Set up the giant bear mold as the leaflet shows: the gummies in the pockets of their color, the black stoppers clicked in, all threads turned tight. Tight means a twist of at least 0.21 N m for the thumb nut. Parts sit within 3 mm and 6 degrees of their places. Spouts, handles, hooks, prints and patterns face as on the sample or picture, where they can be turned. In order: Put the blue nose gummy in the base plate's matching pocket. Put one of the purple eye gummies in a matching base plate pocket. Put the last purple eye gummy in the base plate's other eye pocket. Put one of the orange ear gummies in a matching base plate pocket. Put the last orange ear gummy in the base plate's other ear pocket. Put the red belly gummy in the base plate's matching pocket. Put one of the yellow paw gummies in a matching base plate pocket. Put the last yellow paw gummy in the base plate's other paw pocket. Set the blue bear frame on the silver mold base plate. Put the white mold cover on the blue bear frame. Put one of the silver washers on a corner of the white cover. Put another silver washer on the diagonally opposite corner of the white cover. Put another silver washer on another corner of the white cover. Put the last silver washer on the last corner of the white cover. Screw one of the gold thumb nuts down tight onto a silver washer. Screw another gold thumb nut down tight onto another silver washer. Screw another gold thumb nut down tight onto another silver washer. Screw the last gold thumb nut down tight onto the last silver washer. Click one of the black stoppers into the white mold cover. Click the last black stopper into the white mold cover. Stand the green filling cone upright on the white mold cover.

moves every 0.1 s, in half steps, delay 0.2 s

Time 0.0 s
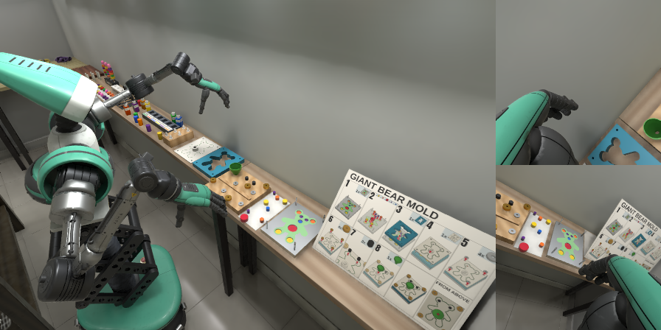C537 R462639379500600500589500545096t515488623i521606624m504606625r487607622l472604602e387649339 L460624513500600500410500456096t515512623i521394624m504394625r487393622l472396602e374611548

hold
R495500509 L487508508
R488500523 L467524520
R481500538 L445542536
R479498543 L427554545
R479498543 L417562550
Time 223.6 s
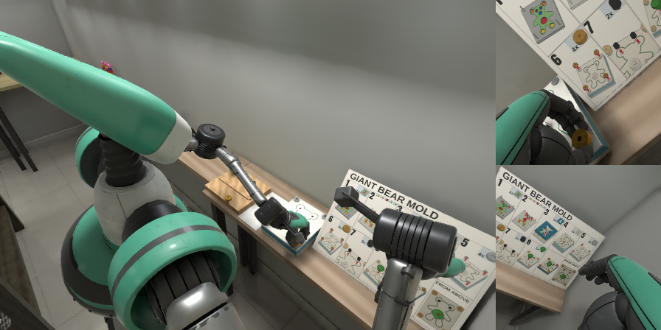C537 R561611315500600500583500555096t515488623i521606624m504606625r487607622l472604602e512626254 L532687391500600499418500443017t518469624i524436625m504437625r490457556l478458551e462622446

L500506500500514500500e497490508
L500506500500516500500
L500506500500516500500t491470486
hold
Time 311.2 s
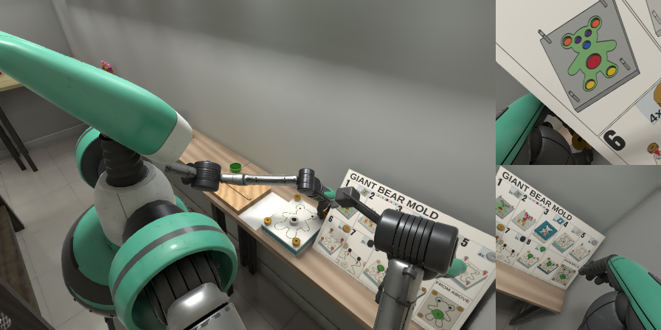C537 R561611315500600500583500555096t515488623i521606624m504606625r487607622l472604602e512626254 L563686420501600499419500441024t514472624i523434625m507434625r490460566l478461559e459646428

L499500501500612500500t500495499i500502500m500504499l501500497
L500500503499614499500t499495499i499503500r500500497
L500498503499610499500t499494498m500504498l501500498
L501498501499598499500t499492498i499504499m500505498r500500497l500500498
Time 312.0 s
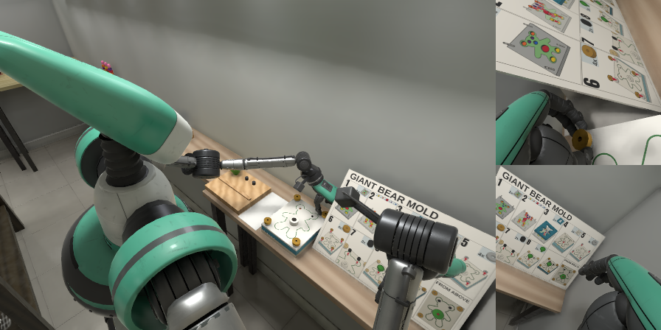C537 R561611315500600500583500555096t515488623i521606624m504606625r487607622l472604602e512626254 L563686421501600500412501548020t516471624i523434625m506435625r490460560l479461554e459640438

Lt498494498i500503499m500503499
L500498500500502500500t499497499i500501500m500502499r500500501
L500498500500506500500t501500500i499500500m500500499r500501501l500501501
L500498500500482500500t500501500i500499500m500499500
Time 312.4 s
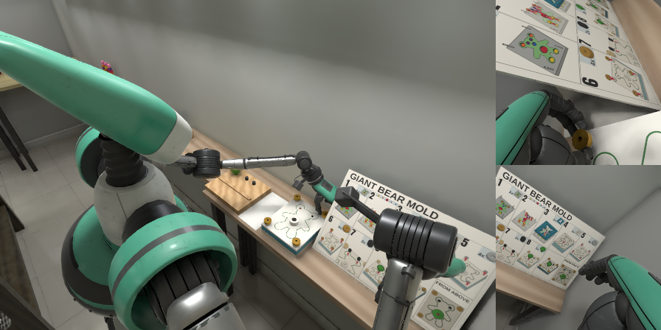C537 R561611315500600500583500555096t515488623i521606624m504606625r487607622l472604602e512626254 L563686420501600500413501549021t516471624i524434625m506435625r490460558l478460552e459640438

L500500500500440500500t500501500i500498500m500498500
L497500500500404500500t499502500i500497500m500497500
L497500497500390500500t500501500i500498500m500498500
L500498497500386500500t499500500i500504500m500504500r500499508l501500507
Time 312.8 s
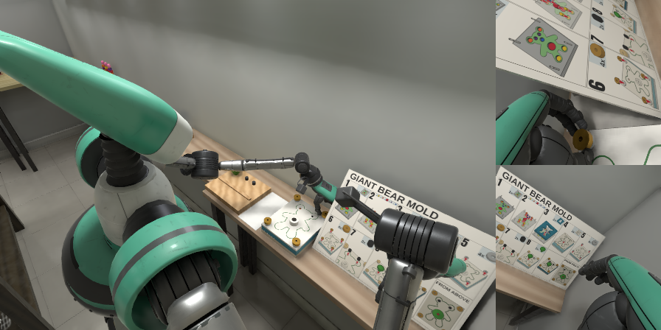C537 R561611315500600500583500555096t515488623i521606624m504606625r487607622l472604602e512626254 L563686421500600499401500517025t516473624i524432625m506433625r490460559l478461553e455643438

L502500496500390500500t500495499i500502500m500502500r500499507l501500506
L501500499501408499500t500491498i499504499m500504499r500499503l501500503
L499500499503444500500t501488497i499504499m500504498r500500497l501500497
L499500501501496501500r500500497l501500497
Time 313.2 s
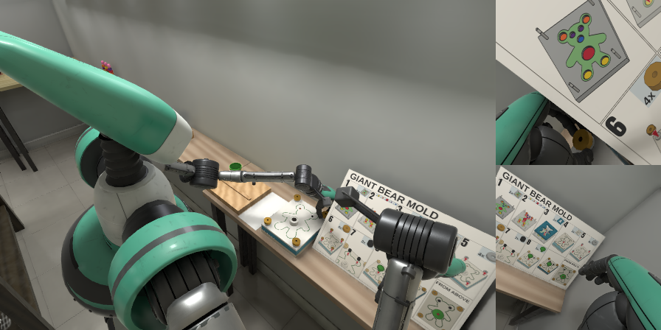C537 R561611315500600500583500555096t515488623i521606624m504606625r487607622l472604602e512626254 L563686420501600498415500447022t514472624i524434625m506434625r490460565l479461559e458647430

L501500501501556501500r500500497l501500497
L501500501500598500500i500504499m500504499r500500497l500500498
L500500500500614500500l500500498
L500500500500616500500r500499497l500500498
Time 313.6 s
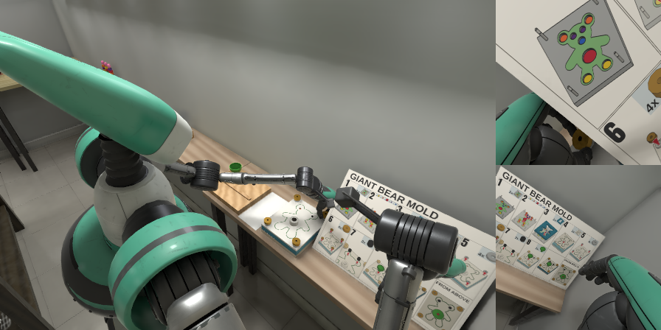C537 R561611315500600500583500555096t515488623i521606624m504606625r487607622l472604602e512626254 L563686420500600499405500470020t515470624i523434625m506435624r490460561l479461555e456646433

L500500500500614500500
L500498500499592499500t500495499i500503499m500502499r500500499
L501498499499556499500t500499500i500501500m500501500r500501501l500500501
L500498497499506499500t500501500i500499500m500499500
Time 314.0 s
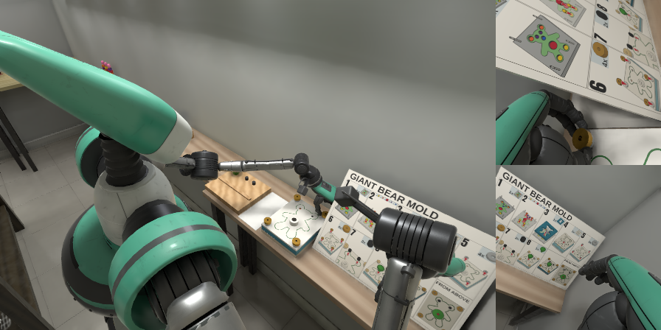C537 R561611315500600500583500555096t515488623i521606624m504606625r487607622l472604602e512626254 L563686421500600500410500543020t516470624i524434625m506435625r490459558l479461553e458640438

L499500499500450500500t500501500i500498500m500498500
L497502500500410500500i500497500m500497500
L499500499500392500500i500498500
L500498497500386500500t500501500i500503500m500503500r499500507l500500506
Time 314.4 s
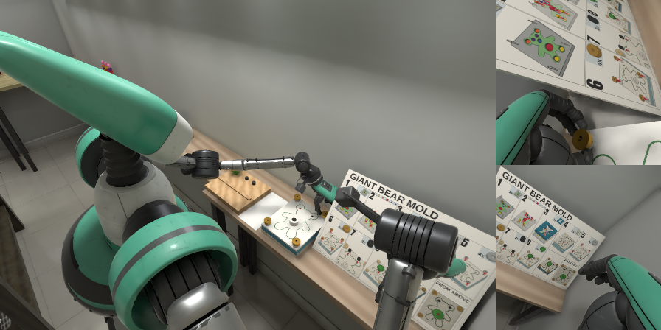C537 R561611315500600500583500555096t515488623i521606624m504606625r487607622l472604602e512626254 L563686421500600500402500522024t515473624i524432625m506433625r491460559l479461554e456643438

L503498497500386500500m500499500
L501498499501398499500m500499500
L500500500501434499500t500498500i500499500m500501500
L499500501503484500500t500494499i499500500m500504499r500499499l501500499
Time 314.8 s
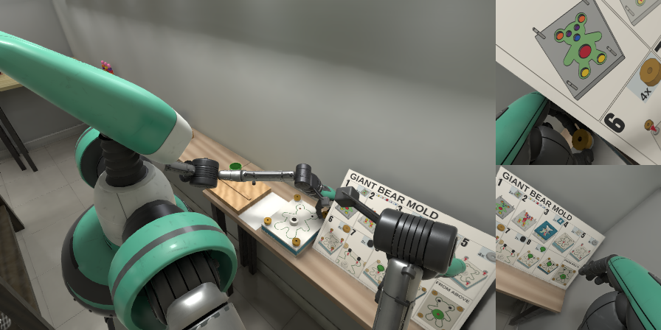C537 R561611315500600500583500555096t515488623i521606624m504606625r487607622l472604602e512626254 L563686420501600498417500444025t515473624i524435625m506432625r490460566l478461560e458646430

L498500504503544500500t501490498i499503499m500506499r500500497l501500497
L499500501500590500500t501490497m500505498
L497500503500612500500i500504499m500505498r500500497l501500497
L500498503500616500500t499491497r500500497l501500497
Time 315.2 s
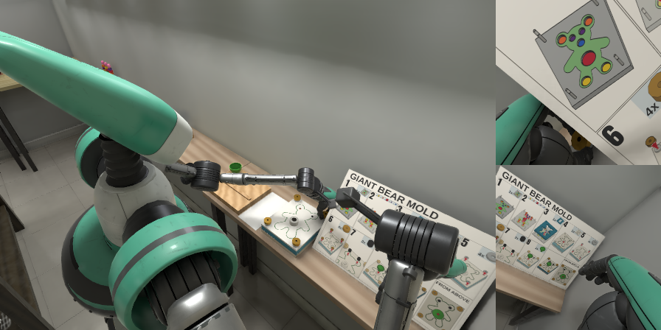C537 R561611315500600500583500555096t515488623i521606624m504606625r487607622l472604602e512626254 L563686420500600499406500466020t517470624i523435625m506435625r490460564l479461557e457647432

L500498503499614499500t498492498
L501496501499598499500r500500497l500500498
L501496501497560497500m500505499r500499497l500500498
hold
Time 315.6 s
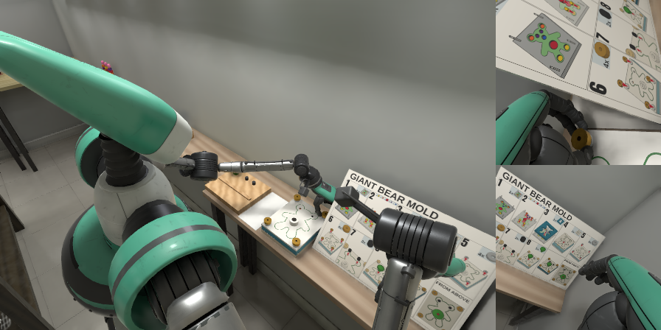C537 R561611315500600500583500555096t515488623i521606624m504606625r487607622l472604602e512626254 L563686420500600500409500540020t517470624i524435625m506435624r490460561l479461555e458641438

Lt496491498r500499498l500499498
hold
Lt496492498m500504499r500499499
L500498500500502500500t498496499i500501500m500502499
Lt500500499i500499500m500499500r500500501l500501501
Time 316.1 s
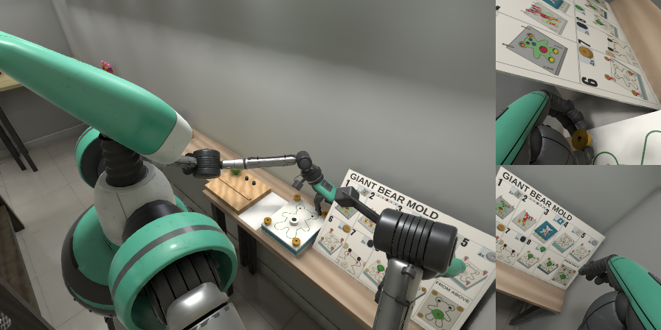C537 R561611315500600500583500555096t515488623i521606624m504606625r487607622l472604602e512626254 L563686420501600499413501549020t518470624i524435625m506435625r490459558l478460552e459640437

L500498500500474500500t500501500
L500498500501434501500t500502500i500498500m500498500
L499500499501402501500
L499500499500390500500
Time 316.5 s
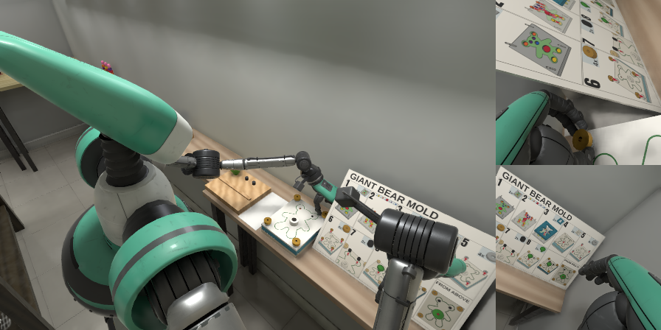C537 R561611315500600500583500555096t515488623i521606624m504606625r487607622l472604602e512626254 L563686421500600499405500532023t518472624i524434625m506434625r490459558l478461553e457642438

L500500497501386499500
L501500499501386499500
L502498496501408499500i500501500
L500500497500450500500t499501500i500501500m500499500r500501502l501500502
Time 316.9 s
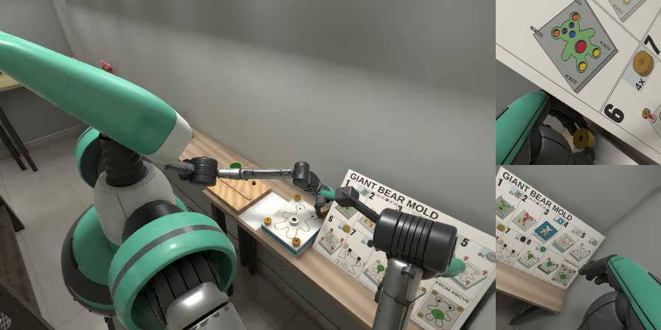C537 R561611315500600500583500555096t515488623i521606624m504606625r487607622l472604602e512626254 L563686420501600499410500456025t518473624i524432625m506433625r490459559l478461553e457646431

L500500500i500499500r500500502
Li500499500r500500502
Lt498497500i500504500m501505500r500500506l500500505
Li500504500
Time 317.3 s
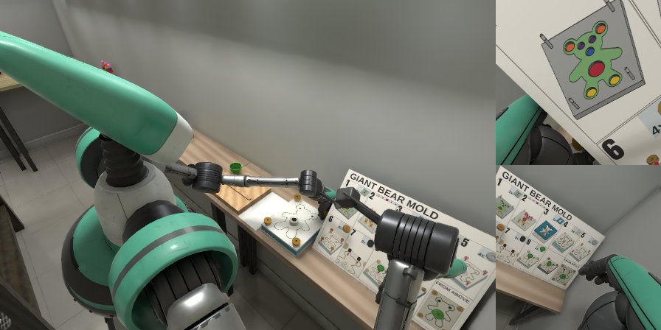C537 R561611315500600500583500555096t515488623i521606624m504606625r487607622l472604602e512626254 L563686420501600499422500438026t517473624i524432625m506432625r490460561l479461555e460646427

L499500499i500504500m500505500
Lt499496499m500502499
Lt501483495i499508498m499508496r500500498l500500498
Lt503472489i498513495m499514493r500500497l501500497
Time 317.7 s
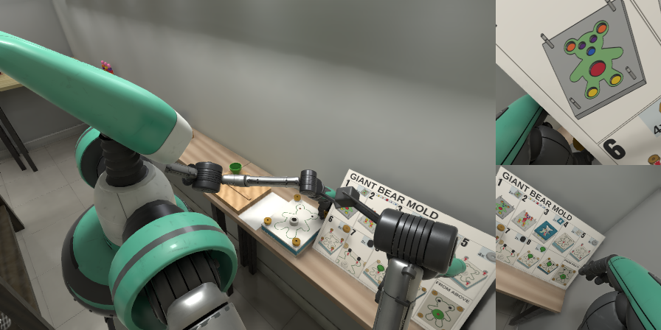C537 R561611315500600500583500555096t515488623i521606624m504606625r487607622l472604602e512626254 L563686420501600499422500438022t516472624i524435625m506435626r490460566l478461559e460646427

L499502499500508500500
L500506500500520500500t502473489i497514495m500514494r500500497l501499497
L500508500500528500500r500500497
L500506500500530500500t502472488i497515495m500515494l500500498
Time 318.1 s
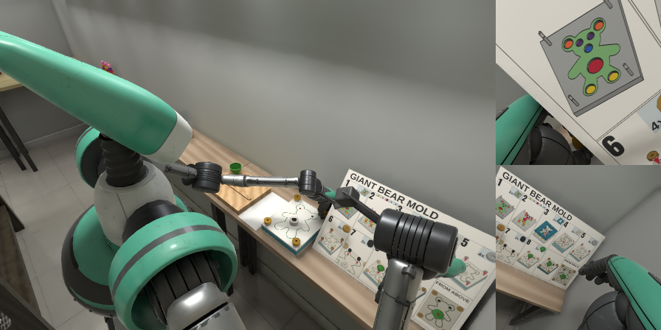C537 R561611315500600500583500555096t515488623i521606624m504606625r487607622l472604602e512626254 L563686420501600499418500443018t517469623i524436625m505436624r490460563l479461556e459647428

L500506500500530500500t501470488i498516495m500516494r500500497l500500498
L500508500500530500500l500500498e490496522
L500506500500530500500r500499497l500499498
L500506500501530501500
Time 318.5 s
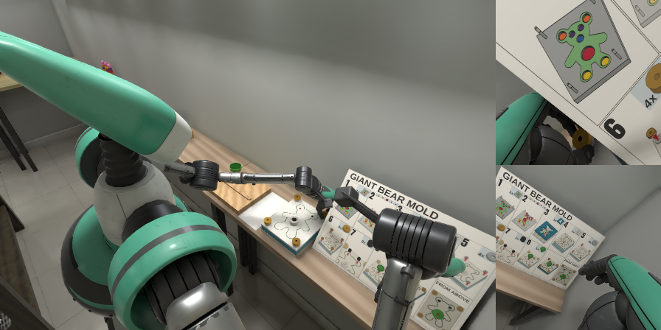C537 R561611315500600500583500555096t515488623i521606624m504606625r487607622l472604602e512626254 L563686420501600499407501463017t519469624i524436625m506436625r490460559l479460553e457647432

L500508497499522501500
L500508497499512501500t498470487r499499499l500499499
hold
hold
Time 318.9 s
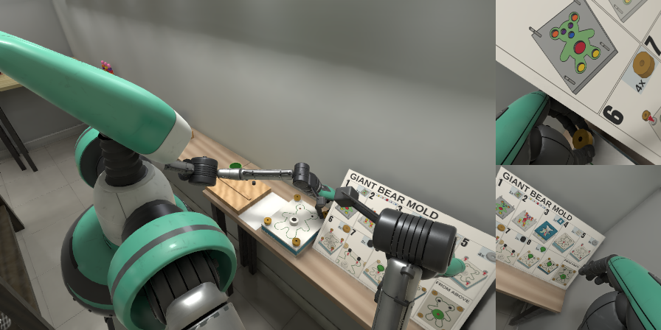C537 R561611315500600500583500555096t515488623i521606624m504606625r487607622l472604602e512626254 L563686420501600499403501474017t519469624i524437625m506437625r490459557l478459552e456646435

L499506499500514500500t497470487r500499499
L499506499500526500500
L500506500500534500500
L501506499499534501500
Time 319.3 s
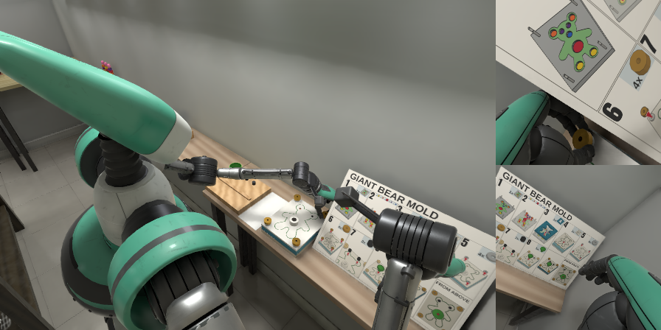C537 R561611315500600500583500555096t515488623i521606624m504606625r487607622l472604602e512626254 L563686420501600500401501483017t519469624i524437625m506437625r490458556l478458551e455645436

L500506500499534501500
L499506499500532500500t496470487r500499499
L499506499500522500500
hold
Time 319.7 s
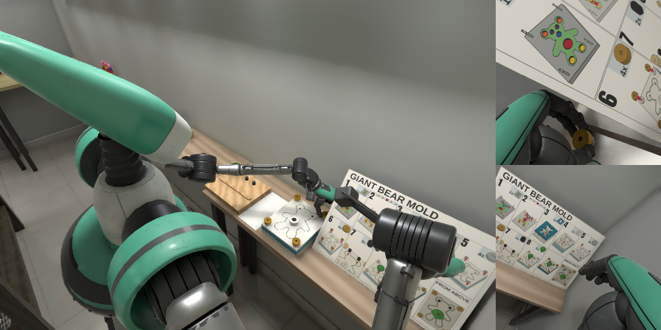C537 R561611315500600500583500555096t515488623i521606624m504606625r487607622l472604602e512626254 L563686420501600499400501505017t520469624i524437625m506437625r490458556l478458551e455644438

Lt494470488m499514494
hold
hold
L500506500501512501500
L500508500501522501500t494471487
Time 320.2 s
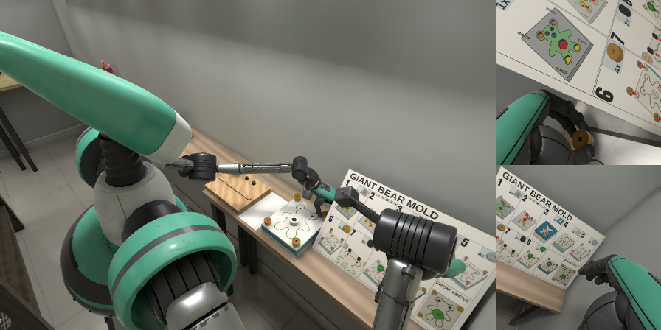C537 R561611315500600500583500555096t515488623i521606624m504606625r487607622l472604602e512626254 L563686420501600499400501509016t519469624i524437625m505437625r490457556l478458551e455644438

L500508500500528500500
L500506500500528500500
L500506500500528500500t492471487
L500506500499526501500
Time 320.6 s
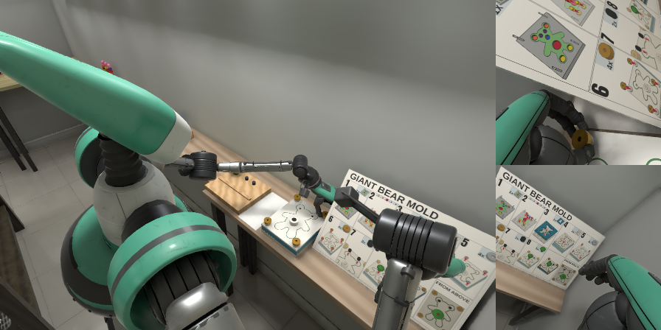C537 R560611315500600500583500555096t515488623i521606624m504606625r487607622l472604602e512626254 L563686420501600500403501525016t520468624i524437625m505437625r490457556l478458551e456642439

L500506500499518501500
hold
L500506500500504500500
Lt490471487
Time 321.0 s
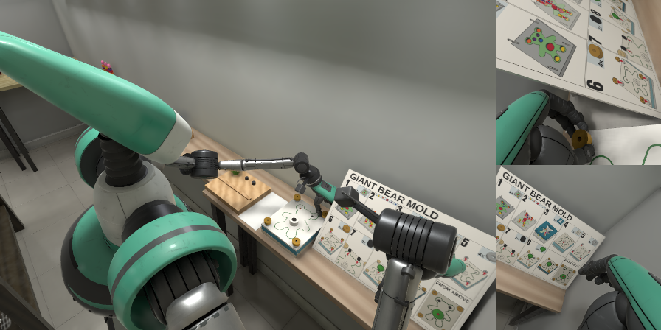C537 R561611315500600500583500555096t515488623i521606624m504606625r487607622l472604602e512626254 L563686420501600499407501536016t519468624i524437625m505437625r490457556l478458551e457641438

hold
L501506501501506501500
L501506501501514501500
L501506501500522500500
L501506501500526500500t489471487
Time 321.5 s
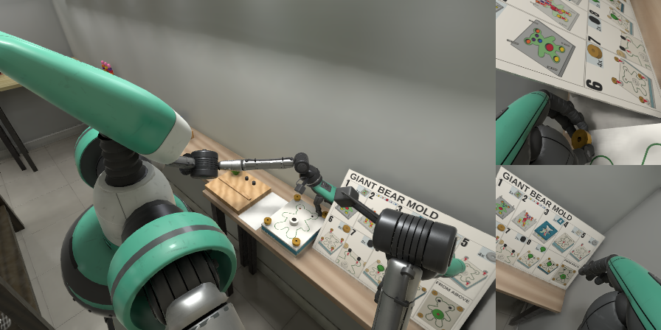C537 R560611315500600500583500555096t515488623i521606624m504606625r487607622l472604602e512626254 L563686420501600499407501538016t519468624i524437625m504437625r490457556l478458551e458641438

L501506501500520500500
L501506501500512500500
hold
Lt488471487
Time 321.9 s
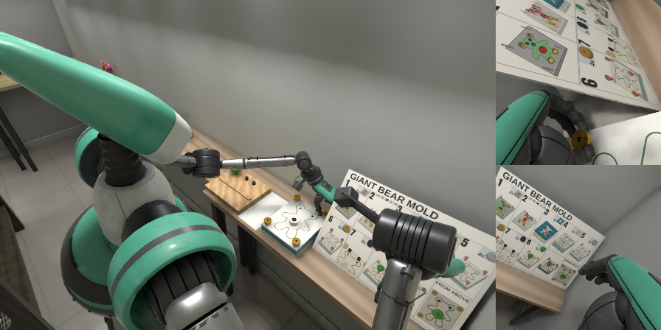C537 R560611315500600500583500555096t515488623i521606624m504606625r487607622l472604602e512626254 L563686420501600499413501550016t519468624i524437625m504437625r490457556l478458551e459639438

hold
Lt495479492i499511496m501511495
Lt496492498i500504499m501504499
Lt500501500i500499500m500499500
L500506500t499501500
Lt498501500i499498500m499498500
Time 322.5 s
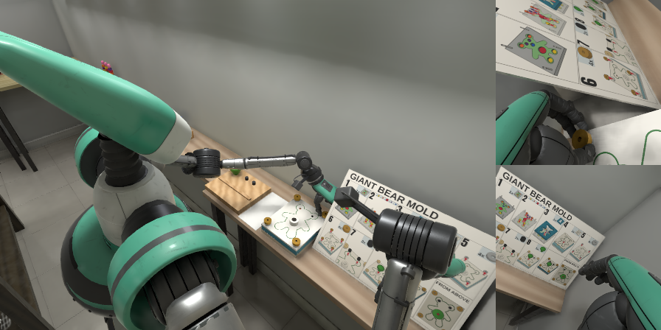C537 R561611315500600500583500555096t515488623i521606624m504606625r487607622l472604602e512626254 L563686420501600499414502551018t521470624i524436625m505437625r490457556l478458551e459639437

Lt498502500i500498500m500497500
Lt498505500i500494500m500494500r500501501l500501501
Lt496506500i500495500m501495500r500501502l500502504
Lt496505500i500497500m501497500r500502506l500501503
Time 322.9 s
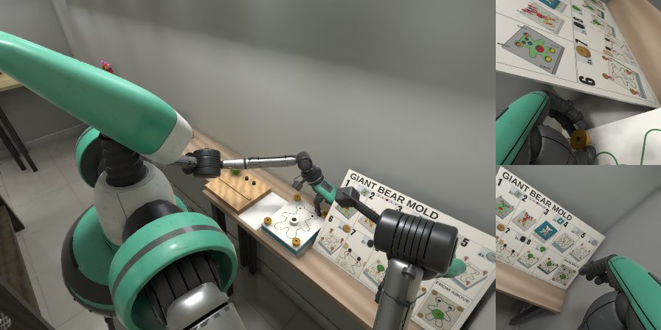C537 R561611315500600500583500555096t515488623i521606624m504606625r487607622l472604602e512626254 L563687420501600499414501551024t520473624i524433625m504433625r490457556l478459551e459640437

Lt497502500r500501504l501502504
L500496500m501500500r500503504l501501504
L500478500t499500500r500502503l501501504
L500460500r500501503l500499503
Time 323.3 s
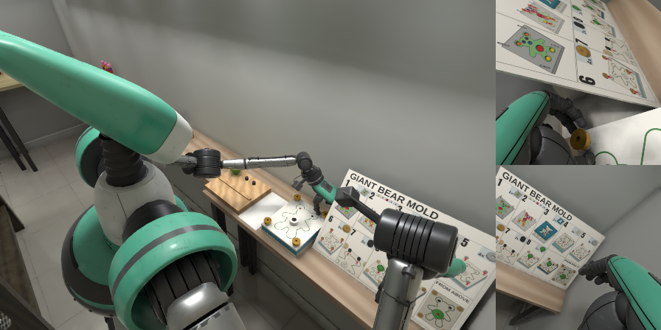C537 R561611315500600500583500555096t515488623i521606624m504606625r487607622l472604602e512626254 L563687420501600499414501551032t516477624i524430625m506430625r490460562l479461557e459639437

L499464501r500500502l500500502
Lr500500502
Lr500499502
hold
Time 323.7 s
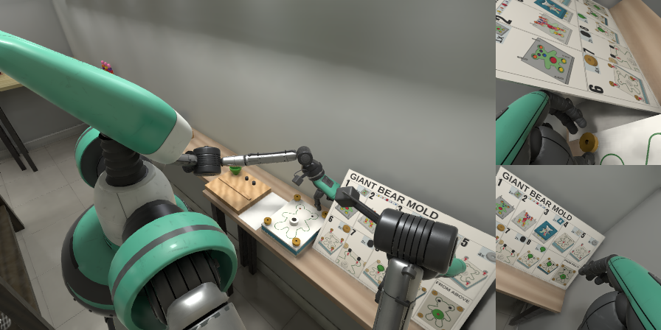C537 R561611315500600500583500555096t515488623i521606624m504606625r487607622l472604602e512626254 L563681421501600499414501551032t515477624i524430625m506430625r490461564l478461559e459638439

hold
L487492512500504500500t500496500i500504500m500504500
L469484525500508500500
L445486549500510500500t500496500i500504500m500504500
L427494562500514500500t500497500i500503500m500503500
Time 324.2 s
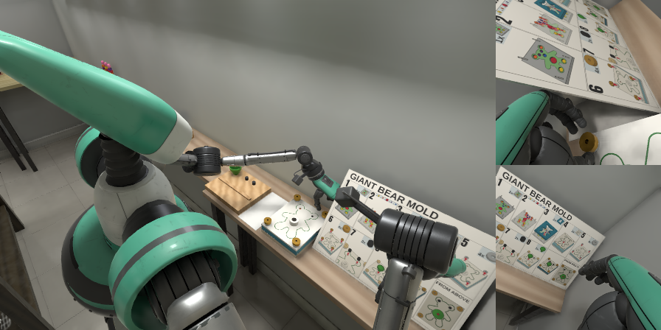C537 R561611315500600500583500555096t515488623i521606624m504606625r487607622l472604602e512626254 L560680423501600500415501553027t515474624i524433625m506433625r490460566l478461560e457639441

L416500574501516501500i500501500m500501500e432508556
L414500574500516503500t501487497i499506499m500506498r500500498l501499498
L416500574499516501500t499500500i500500501m501500500r499500500l501500500
L418500573499516501500t500490498i499505499m500505499r500500499l500500499
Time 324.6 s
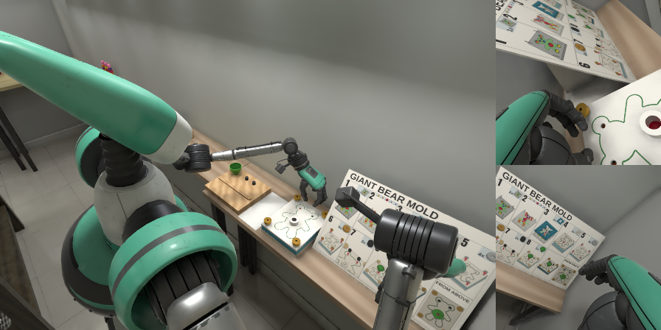C537 R561611315500600500583500555096t515488623i521606624m504606625r487607622l472604602e512626254 L547679435501600500420501560021t516472624i524435625m506435625r490460566l478461560e444641451

L415502573499516501500t499505501i501498500m500498501r500500501l500500501
L415500573499516501500t500504501
L415500573500516500500m500497501
L415500573501516501500t500503501
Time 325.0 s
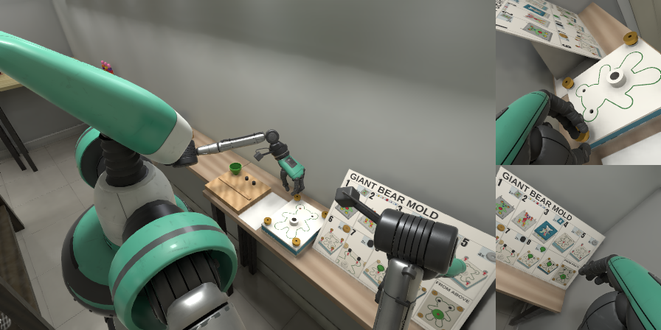C537 R561611315500600500583500555096t515488623i521606624m504606625r487607622l472604602e512626254 L530679449501600499427501569013t515466623i523438625m506438624r490460565l479461559e430641458

L416502574500514503500
L418502573499514501500
L421512570500516500500
L427524562501518501500
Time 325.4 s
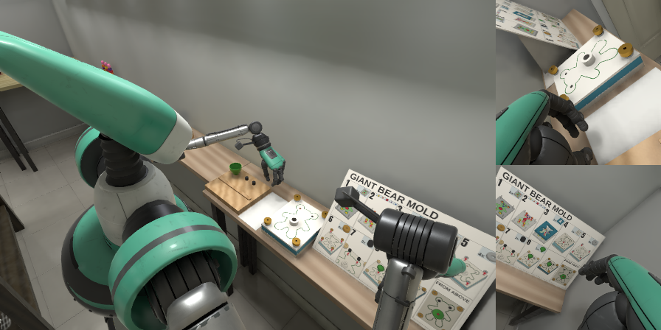C537 R561611315500600500583500555096t515488623i521606624m504606625r487607622l472604602e512626254 L513680464501600500435501576020t515471624i524436625m506436625r490460566l479461559e418639463

L448540544500514503500
L470546527499510501500
L490534509500506500500
hold
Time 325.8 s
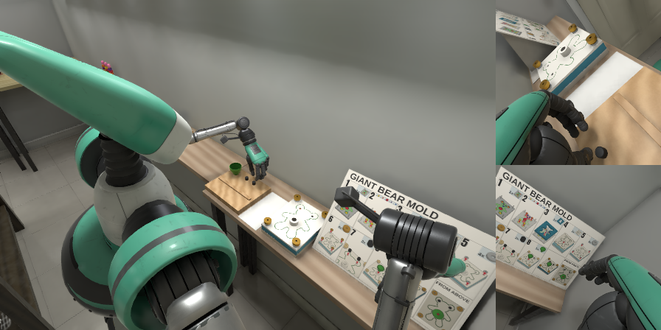C537 R561611315500600500583500555096t515488623i521606624m504606625r487607622l472604602e512626254 L500685475501600499443501582020t515471624i524436625m506436625r490460566l479461559e414638463

hold
hold
hold
hold
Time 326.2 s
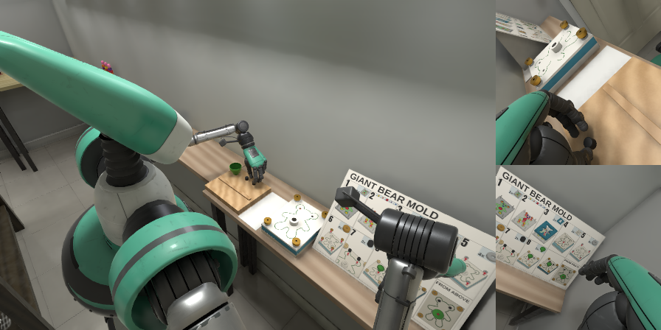C537 R561611315500600500583500555096t515488623i521606624m504606625r487607622l472604602e512626254 L499688476501600500445501584020t515471624i524436625m506436625r490460566l479461559e414639463

L500508500
L500518500
L499526501e501500499
L499524501
L500514500
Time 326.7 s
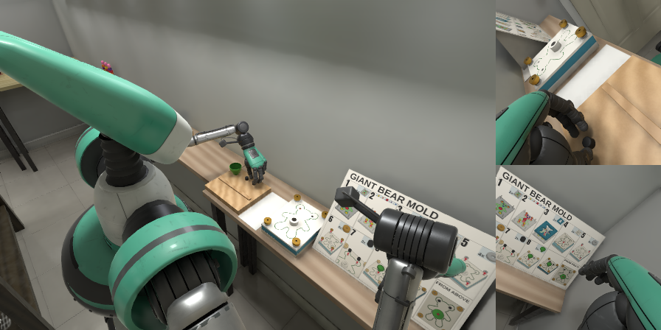C537 R561611315500600500583500555096t515488623i521606624m504606625r487607622l472604602e512626254 L499692476501600500445501584020t515471624i524436625m506436625r490460566l479461559e414639463

hold
hold
Lt500497500i500501500m500502500
Lt500494500i500504500m500505500
hold
